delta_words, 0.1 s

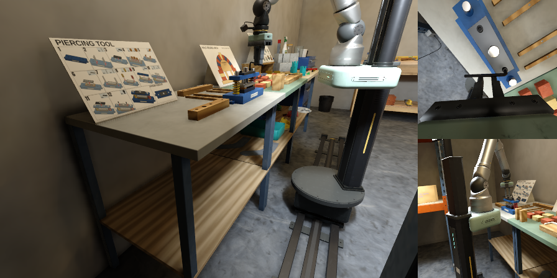R 232 38 1033, 0 100 0, -49 0 87, 18. Base. Camera 1020, -1 38 93, 100 3 0

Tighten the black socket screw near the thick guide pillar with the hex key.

R left 38 near 11 ccw 5 B500500500
